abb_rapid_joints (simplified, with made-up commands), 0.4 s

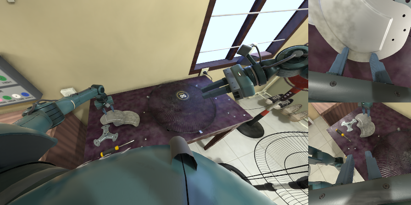R joints 113 60 -114 112 -39 48 -60, 418 -116 1132, 0 77 -64, 100 0 0, 24. L joints 47 43 -62 46 73 -70 38, 495 438 764, -4 -4 -100, -64 77 -1, 44. Torso joints 470. Base. Head 11 49. Camera 103 13 1396, 65 13 -75, 20 -98 0
T_ROB_R: MoveAbsJ [112.7,59.6,-114.2,112.1,-38.8,48.3,-59.9], v10, fine, tool0;
T_ROB_R: g_MoveTo 24.0;
T_ROB_L: MoveAbsJ [47.3,43.2,-61.6,46.4,72.7,-70.2,38.2], v10, fine, tool0;
T_ROB_L: g_MoveTo 43.8;
Set_torso [470.1];
Set_base [0.0,0.0,0.0];
Set_head [11.5,48.7];

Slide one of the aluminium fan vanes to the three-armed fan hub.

T_ROB_R: MoveAbsJ [112.7,58.9,-114.1,111.6,-38.7,48.3,-59.6], v10, fine, tool0;
T_ROB_L: MoveAbsJ [44.1,44.3,-59.8,45.6,73.6,-68.3,47.3], v80, fine, tool0;
T_ROB_L: g_MoveTo 43.7;
Set_torso [469.0];
Set_head [11.5,48.5];
